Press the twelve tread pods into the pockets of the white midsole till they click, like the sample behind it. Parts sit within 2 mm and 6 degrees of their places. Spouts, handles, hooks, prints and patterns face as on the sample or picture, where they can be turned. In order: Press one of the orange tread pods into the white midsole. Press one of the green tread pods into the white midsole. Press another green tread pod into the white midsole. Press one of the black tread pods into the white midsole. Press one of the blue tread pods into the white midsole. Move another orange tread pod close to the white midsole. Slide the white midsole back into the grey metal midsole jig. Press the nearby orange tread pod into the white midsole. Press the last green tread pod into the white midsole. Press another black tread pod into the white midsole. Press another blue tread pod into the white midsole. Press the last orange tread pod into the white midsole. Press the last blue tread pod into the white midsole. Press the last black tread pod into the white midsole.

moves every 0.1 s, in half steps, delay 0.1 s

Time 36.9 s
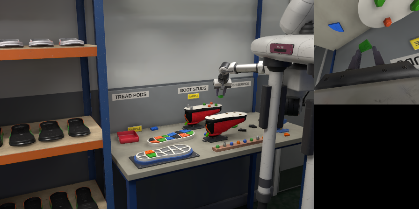C514 R607609733502583555400501502033e675555646

R436484407520524521500e514506496
R433494405519522527500e509524505
R430504406517520531500e501530510
R430510406514518536500
R428514405510518538500
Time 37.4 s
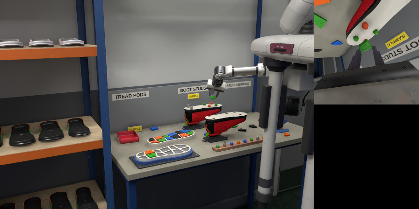C514 R590606709497572569405478520033e678558645

R428516402505516540500
R428518402502514540500
R428520402496514542500e464526518
R428522402492516542500e456528520
R426522401484516539500
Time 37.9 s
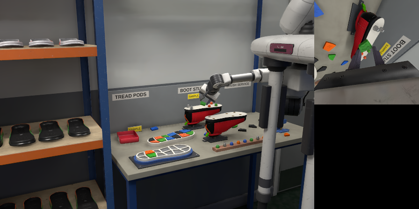C514 R571610684482567572423445532033e672564649

R427524399479516536500
R427526399474518533500
R427528399469520526500
R426528401466520519500
R428526402462522513500
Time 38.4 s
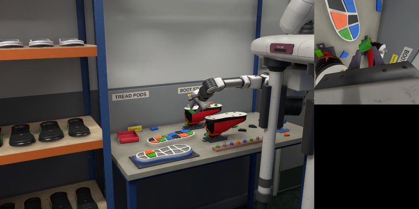C514 R552616657473575561447436556033e653574654

R431528404461526503500
R432528407459528495500e379502485
R434530411461530487500e380480476
R437528414463530481500e381464465
R440526416466530475500e380466455
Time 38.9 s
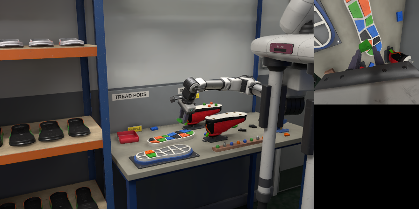C514 R534624633488592537464462585033e624578652

R441526419469530470500e382468445
R441528419474528466500e382474433
R441530419478526466500e383484422
R439530418483522469500e389486412
R437532417487518474500e397508407
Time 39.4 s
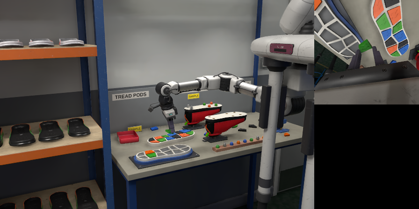C514 R518631612523597512482492598033e593571637

R439534418492514482500
R445538424495510485500
R457534438498506492500
R470532452500502496500
R481522473
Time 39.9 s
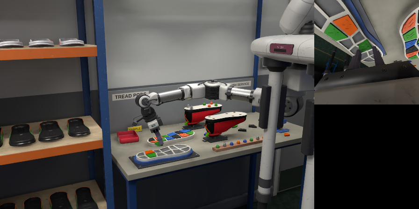C514 R505640593537593504491500600033e570576614

R489516487
hold
hold
R500500500
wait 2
R504504498498502499500
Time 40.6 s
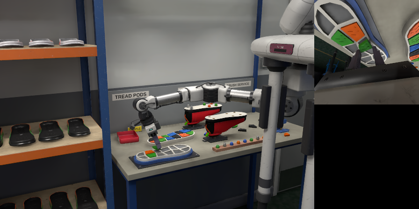C514 R502643590538593504491499600034e567579609

R506510497
R504514498
R503516499
R500514500
R500514500
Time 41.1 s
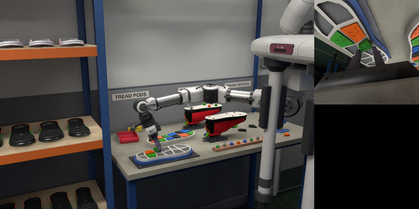C514 R503646590538592503492500600034e568580610

R500514500
R500516500
R500520500
R500528500
R500534500
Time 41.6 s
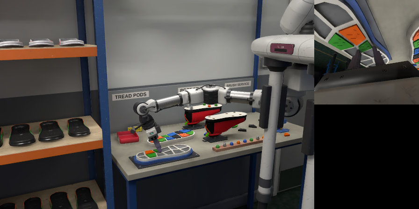C514 R503648590538592503492500600034e567582609

R500538500
R500540500
R500540500499500502510
hold
hold
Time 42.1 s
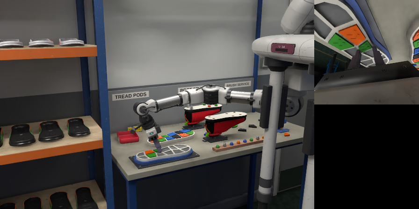C514 R503648590538592503492500600034e567582609

hold
hold
hold
R502518497
R502502497
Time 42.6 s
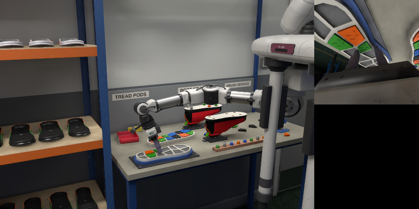C514 R503648590537593502492502600043e567582610

R502490497
R504476498
R515458511503500502500
R526450522505502503500
R544448535509504508500
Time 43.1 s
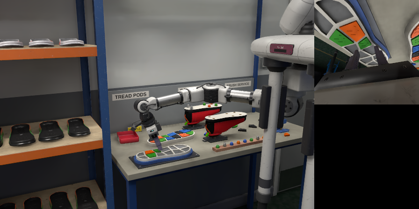C514 R504644591537593503492500600044e569579612

R555448544514506515511
R564450549520510521500
R564454549526512527500
R562458548529514533500
R559462546532516537500
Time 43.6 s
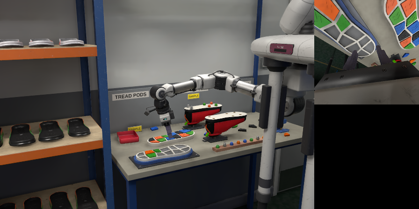C514 R519631602523596516500484599055e586565630

R559466546532518540500
R561468547535518544500e589470543
R564468549532520544500e590482541
R566468553530522543500e588496540
R571466557527526541500e588502535
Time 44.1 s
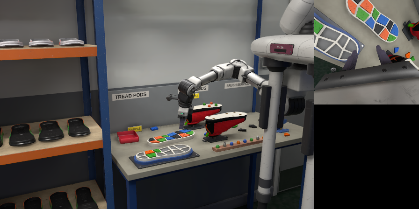C514 R534621614492590543526460588055e610553642

R578468562524528537500e594498529
R585468568520532533500
R592470572516534528500
R595472576511536520500
R598476578506538513500
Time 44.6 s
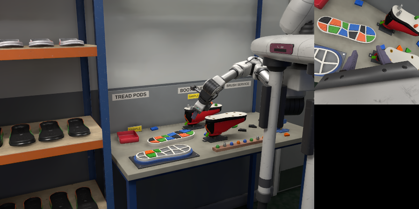C514 R555613630479574564560458568055e635550648

R601480577500542507500
R602484576498542503500
R606488571496542502500
R611492567495542501500
R613496564495542501500
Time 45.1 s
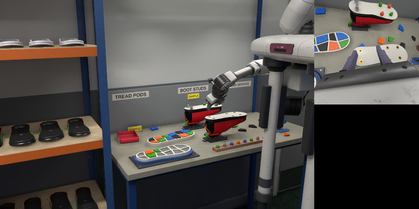C514 R582607650498572569583463541055e663549647

R613498561495540504500
R613502561499536509500
R612506563503534515500e607510447
R607512563504532521500
R602518564508528526500
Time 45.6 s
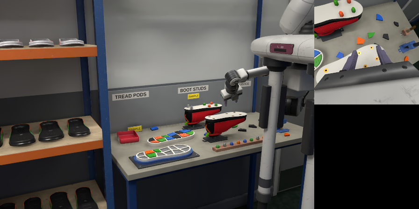C514 R611607666516574565595470511055e690552637

R601526566510522527500
R599534565512518528500
R597544564511514525500
R594558562509508519500
R584574563507504511500
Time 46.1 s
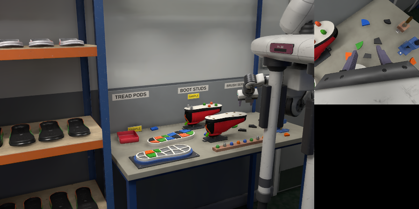C514 R637615682511573568599494490055e716566619

R569586564504502505500
R549594559e511556490
R534596550e501552503
R518582536
R508564526
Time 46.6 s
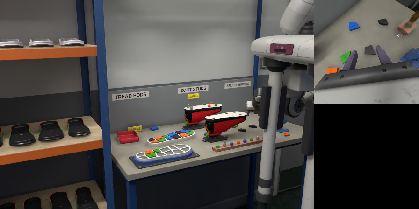C514 R653637698509571570599500488055e724582610

R503540515
R499524509
hold
hold
hold
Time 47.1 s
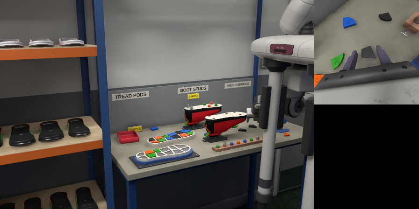C514 R654647702509571570599500488055e723588612

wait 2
R501508503
R499518506
R497524510502498501500
R498524511e494510506
R500520507
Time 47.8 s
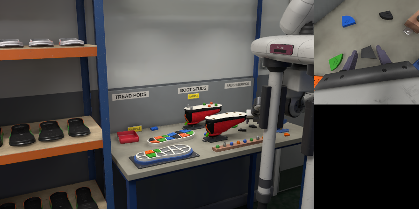C514 R654650703508571570599500488055e722591613

R500514504
hold
R499502502
R500500500500500500474
hold
hold
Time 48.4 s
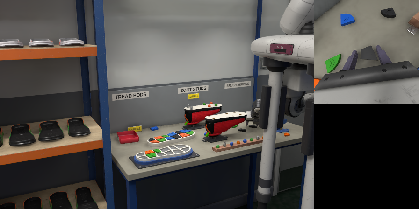C514 R654653704508570571599500489055e722592613

hold
hold
hold
hold
hold
R500490500
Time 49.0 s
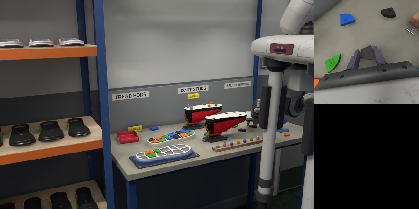C514 R654653704508570570599500489040e722592613

R499476495
R496452486
R493432477497498501500
R481412468496492500500
R472400461494488499500e504422489
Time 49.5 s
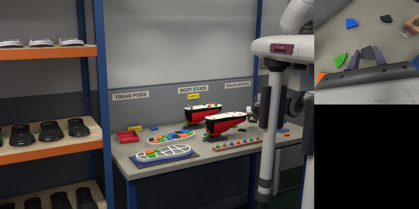C514 R653642701507571570599500490039e723587612

R456394456492480498500
R439398453490472497500
R422410452491464495500
R405424452494458494500
R394438452498454496500
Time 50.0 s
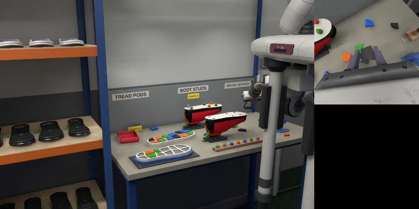C514 R638617689494576565599497513039e722568610

R386452450502452497500
R383466450506452497500e469480537
R379476450508454498500e461484547
R378484452509454501500e454492552
R376492451509454501500
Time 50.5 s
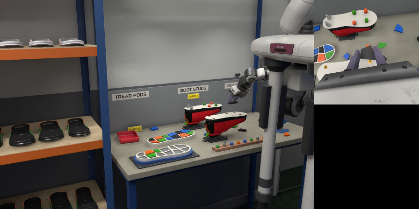C514 R608606676470574560585492552039e714560619

R380498448508454498500
R381502442508454498500
R387508432505454499500
R395512422502454497500
R403516413499454495500e430492545
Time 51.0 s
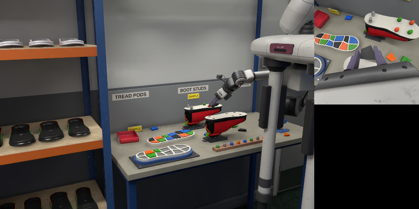C514 R578607661448571548556486581039e699560634

R411520406498454492500
R418524399497456494500
R423528395495456493500
R425530394492454493500
R427534395490454494500
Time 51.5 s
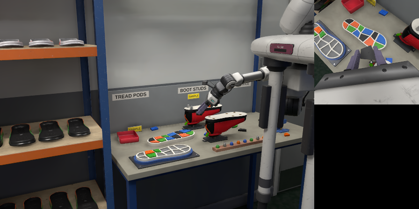C514 R555613635439576522518486597039e679560645

R429536396490454497500
R431538397489454498500
R430542399489454503500
R428546398487456506500
R426548401488462509500
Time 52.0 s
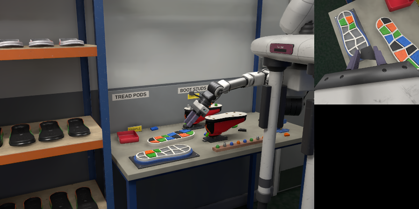C514 R537623608437577489477495597039e656567653

R424550407489468510500
R424552416492478509500
R429552428495486509500
R441546447497492505500
R456538465499496502500e444528488
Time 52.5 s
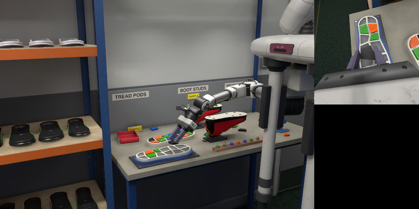C514 R517636586437571469456500590039e631583654

R472526481e464516490
R486514492e481510493
R495506497e496504500
hold
hold
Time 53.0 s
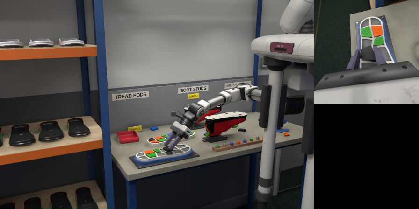C514 R512641582437571469455500589039e622588652

hold
hold
hold
R504508500
R507516500
R505520499
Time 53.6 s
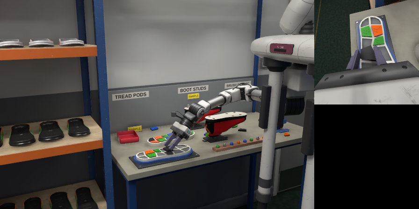C514 R513642583437571469455500589040e622588652

R501518498
R500514500
R500512500
R499514502
R500518500
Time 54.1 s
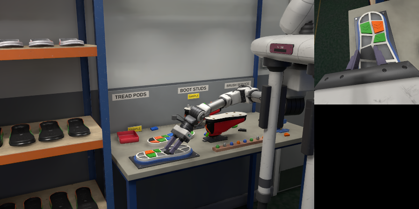C514 R513646582437571468455500589040e623591652

R502522501
R502528501
R502534501
R502540501
hold
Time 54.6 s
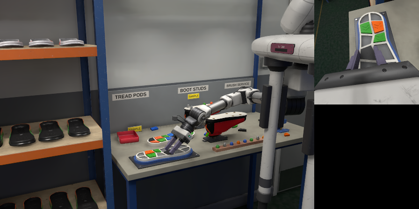C514 R513646582435569467455500589040e624593652

R502540501504500493510
hold
hold
hold
hold
R503538495504498493500
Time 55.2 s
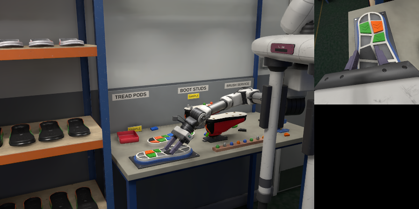C514 R513647583435568468456500590049e624594652

hold
hold
R503520495
R503504495
R505492496
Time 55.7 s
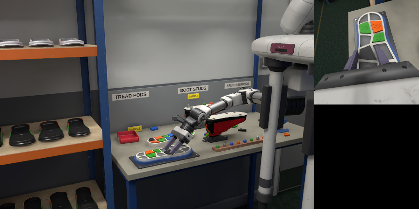C514 R513647583435568467455501590049e624593652

R508478498e497472501
R515458511503500499500e515460506
R527444525503502499500e532448509
R543436546504506498500
R556432563506512494515
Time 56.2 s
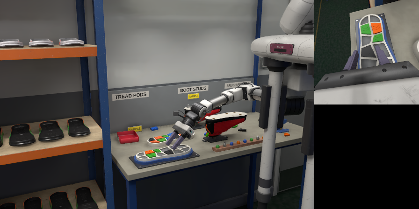C514 R516639585437571469456500590050e627586653

R566438578507520492500
R570444587510526492500
R569452596512534491500
R570458599514540492500
R569462600515544495500
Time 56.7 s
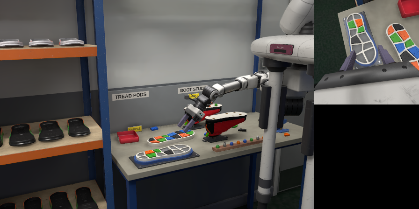C514 R533624605437576487474495596065e649570654

R568466602514546499500
R567470604514546504500
R567474604513546505500
R568478605510546506500e578484474
R571482604507544508500e575492470
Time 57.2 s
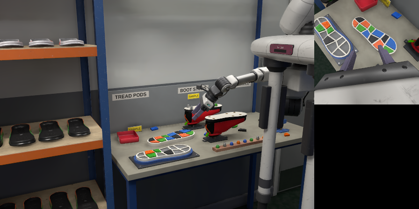C514 R551615632439576522514483598065e671560649

R574484603504544509500
R579488602504542509500
R584492598502542508500
R588496595498542508500
R590500592496542507500e561514464
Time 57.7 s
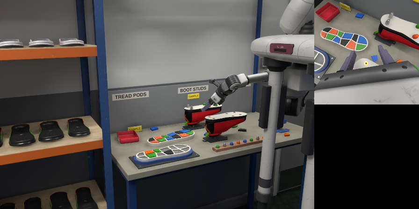C514 R571611658447570547551482584065e691562640

R590502592494540506500e556510463
R591506590494540506500e545510466
R592510593492542507500e538512471
R590514592493542505500
R591516590493540505500
